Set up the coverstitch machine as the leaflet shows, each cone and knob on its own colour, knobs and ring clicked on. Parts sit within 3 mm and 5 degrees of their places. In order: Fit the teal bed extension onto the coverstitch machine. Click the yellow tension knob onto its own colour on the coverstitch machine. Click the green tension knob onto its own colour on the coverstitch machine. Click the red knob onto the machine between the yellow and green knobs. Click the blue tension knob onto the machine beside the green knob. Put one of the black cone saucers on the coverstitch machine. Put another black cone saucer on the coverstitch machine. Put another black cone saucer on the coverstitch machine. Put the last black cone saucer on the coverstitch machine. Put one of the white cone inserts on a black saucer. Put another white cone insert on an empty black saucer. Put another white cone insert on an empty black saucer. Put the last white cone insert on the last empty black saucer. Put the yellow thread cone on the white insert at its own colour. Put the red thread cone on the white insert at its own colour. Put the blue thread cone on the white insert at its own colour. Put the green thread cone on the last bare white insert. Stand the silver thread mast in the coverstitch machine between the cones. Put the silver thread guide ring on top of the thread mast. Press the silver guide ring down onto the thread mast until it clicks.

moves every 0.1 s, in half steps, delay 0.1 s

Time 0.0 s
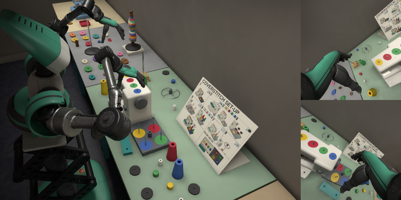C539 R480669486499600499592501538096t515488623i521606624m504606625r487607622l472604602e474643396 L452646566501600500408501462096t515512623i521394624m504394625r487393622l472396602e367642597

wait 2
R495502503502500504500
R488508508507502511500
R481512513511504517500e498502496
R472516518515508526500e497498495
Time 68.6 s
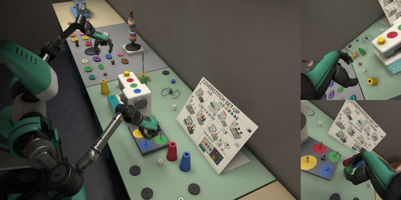C539 R502707447500600500595500532021t515527624i524564626m506563625r490542556l478541551e433682370 L435671577500600500409500459056t515489625i524418626m507417626r490460566l478461560e350675591

R472438599500496500500
R470442600500496500500
R472444602500496500500
R471448603500496500500e522452579
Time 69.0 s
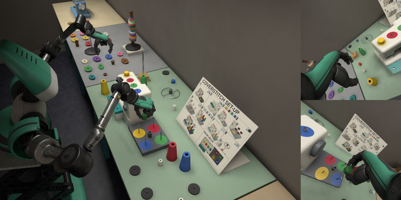C539 R496695467500600500594500534021t515527624i524564626m506563625r490543556l478542551e440673384 L435671576500600501409500459056t515489625i524418626m507417626r490460566l478461560e350675591

R472450605502496501500e517452585
R471454606501496498500e512454588
R470458608501496498500
R470464608501496498500
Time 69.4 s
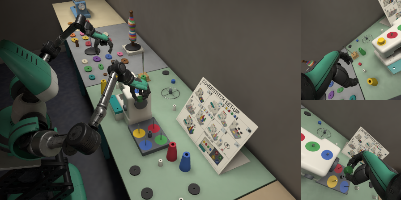C539 R491685488500600500593500537021t515527624i524564626m506563625r490543556l478542551e444663401 L435671576500600501409500459056t515489625i524418626m507417626r490460566l478461560e350675591

R469472605500496500500
R472478599500496500500
R475482586e488480576
R479486569503498500500e487482562
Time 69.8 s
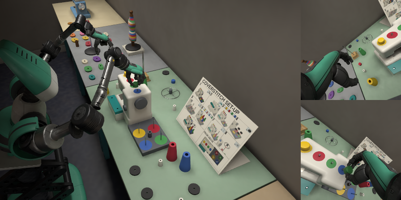C539 R485679507500600499592500539021t515527624i524564626m506563625r490543556l478542551e445658421 L435671576500600501409500459056t515489625i524418626m507417626r490460566l478461560e350675591

R483488551
R490494533501498498500
R496498517
hold
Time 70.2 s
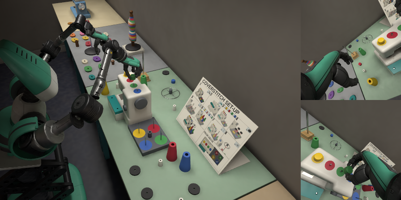C539 R481677521500600500591500540021t515527624i524564626m506563625r490543556l478542551e442656431 L435671576500600501409500459056t515489625i524418626m507417626r490460566l478461560e350675591

hold
hold
hold
R501504498
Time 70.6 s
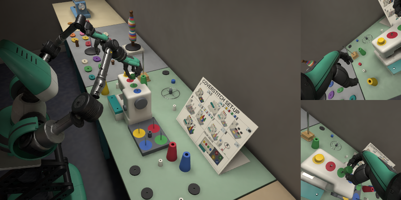C539 R481677522500600500591500541021t515527624i524564626m506563625r490543556l478542551e442656432 L435671576500600500409500459056t515489625i524418626m507417626r490460566l478461560e350675591

R501510498
R500514500
R500514500
R500512500
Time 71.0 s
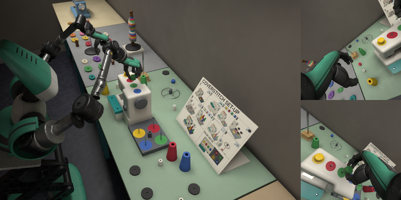C539 R481679522500600500591500541021t515527624i524564626m506563625r490543556l478542551e443656431 L435671576500600500409500459056t515489625i524418626m507417626r490460566l478461560e350675591

R500514500
R500524500
R500532500
R501530498
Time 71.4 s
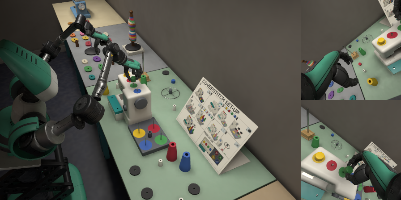C539 R481682522500600500591500541021t515527624i524564626m506563625r490543556l478542551e444658430 L435671576500600500409500459056t515489625i524418626m507417626r490460566l478461560e350675591

R500520500
R498514499
R498512499
R500508500
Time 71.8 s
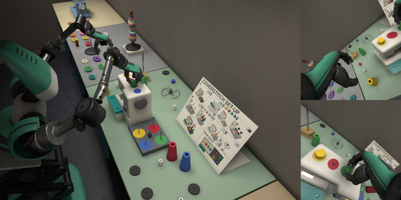C539 R482687522500600500591500541021t515527624i524564626m506563625r490543556l478542551e445660429 L435671576500600500409500459056t515489625i524418626m507417626r490460566l478461560e350675591

R500504500
hold
hold
hold
